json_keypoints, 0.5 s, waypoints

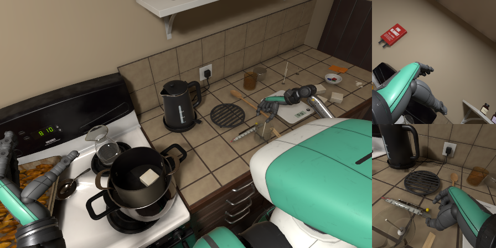R 500 -353 53, -2 49 -87, 100 4 0, 27, tips 15 17 125, 15 76 126, 6 44 74, -10 40 66, -21 39 60. L 371 416 497, 75 -64 17, -53 -73 -43, 96, tips 15 12 123, 21 -106 124, 4 -106 125, -13 -107 122, -28 -104 102. Camera -6 273 794, 65 -28 -71, -49 -87 -10
{"right": {"points": [502.7, -411.9, 157.5, 476.8, -354.3, 52.8, 524.1, -352.3, 52.9], "thumb": [14.8, 17.4, 124.8], "index": [15.4, 75.9, 125.6], "middle": [6.1, 43.6, 73.8], "ring": [-10.2, 40.0, 66.2], "little": [-21.5, 38.9, 59.7]}, "left": {"points": [281.2, 492.8, 476.3, 340.3, 373.4, 472.1, 401.6, 458.3, 522.0], "thumb": [15.0, 11.9, 123.1], "index": [21.1, -105.6, 124.2], "middle": [4.0, -106.2, 125.3], "ring": [-12.6, -106.9, 121.5], "little": [-28.1, -104.4, 102.2]}}

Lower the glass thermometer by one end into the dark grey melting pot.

{"right": {"points": [506.2, -388.5, 119.1, 479.7, -331.2, 14.3, 527.1, -328.7, 14.4], "thumb": [14.8, 17.1, 124.8], "index": [15.4, 76.0, 125.6], "middle": [6.8, 43.7, 73.6], "ring": [-10.5, 40.2, 66.1], "little": [-21.2, 38.9, 59.7]}}
